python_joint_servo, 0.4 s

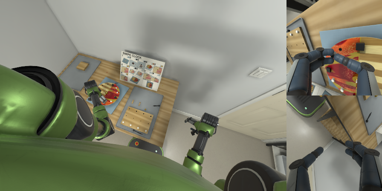R joints 11 -14 110 -14 -102 -69, 385 -252 978, 24 35 -91, 52 74 42, 56, tips 0 -37 145, 12 36 147, -12 36 147. L joints 47 4 85 -6 -75 -156, 349 486 933, -14 -40 -90, 31 85 -43, 0, tips 0 8 129, 12 -9 131, -12 -7 131. Torso joints 842. Base. Camera 93 24 1828, 43 16 -89, 34 -94 0
right.servo_j([0.198, -0.241, 1.919, -0.241, -1.779, -1.199])
right.gripper.move(0.056)
right.move_thumb(0.000, -0.037, 0.145)
right.move_index(0.012, 0.036, 0.147)
right.move_middle(-0.012, 0.036, 0.147)
left.servo_j([0.814, 0.068, 1.478, -0.104, -1.308, -2.716])
left.gripper.move(0.000)
left.move_thumb(0.000, 0.008, 0.129)
left.move_index(0.012, -0.009, 0.131)
left.move_middle(-0.012, -0.007, 0.131)
torso.move(0.842)
base.move(0.000, 0.000, 0.000)

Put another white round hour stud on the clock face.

right.servo_j([0.197, -0.241, 1.920, -0.242, -1.779, -1.198])
left.servo_j([0.824, 0.090, 1.408, -0.109, -1.253, -2.720])
left.move_thumb(0.000, 0.006, 0.128)
left.move_index(0.012, -0.007, 0.130)
left.move_middle(-0.012, -0.005, 0.130)
